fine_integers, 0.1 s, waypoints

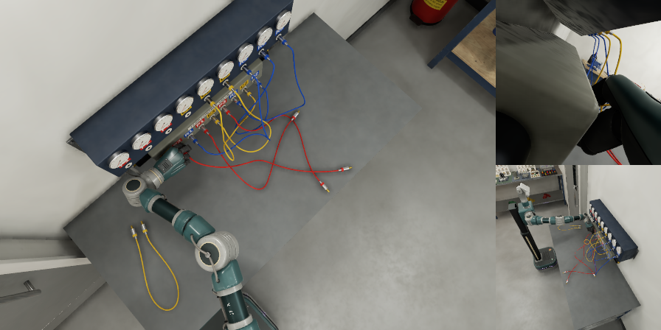R 705 -448 172, 13 -56 -82, -7 -83 55, 10, tips 13 31 124, 23 56 125, 4 56 124, -10 43 56, -22 42 51. Base. Camera 321 -393 1322, 16 -15 -97, -69 -72 0
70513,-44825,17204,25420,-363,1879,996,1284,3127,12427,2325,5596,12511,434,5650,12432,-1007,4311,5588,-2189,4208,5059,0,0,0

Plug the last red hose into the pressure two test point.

70880,-44637,17164,25471,-321,1816,0,1979,6985,10573,2017,3745,11609,523,3805,11384,-1041,4200,5607,-2093,4037,5194,11,-14,0
